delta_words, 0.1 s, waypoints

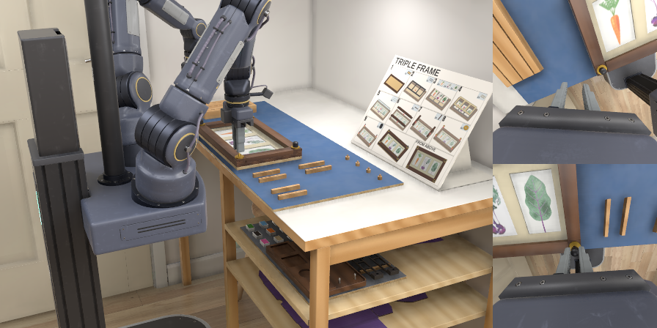R -36 577 1603, 0 100 0, 38 0 -92, 15. L -178 532 1985, 0 100 0, -13 0 -99, 29. Camera 653, -1 37 93, 100 3 0

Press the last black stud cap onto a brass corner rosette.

R down 4 tipaway 0 close 15 L right 0 tipaway 0
